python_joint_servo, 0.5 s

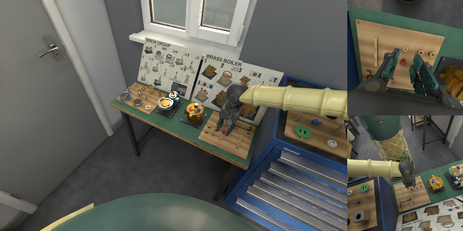R joints 97 22 67 102 92 68 -93, 691 47 813, 0 0 -100, 15 99 0, 36. Torso joints 627. Camera 120 36 1474, 60 31 -74, 46 -89 0
arm.servo_j([1.690, 0.378, 1.164, 1.772, 1.614, 1.194, -1.625])
arm.gripper.move(0.036)
torso.move(0.627)

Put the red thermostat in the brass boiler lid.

arm.servo_j([1.661, 0.369, 1.142, 1.756, 1.586, 1.166, -1.623])
arm.gripper.move(0.027)
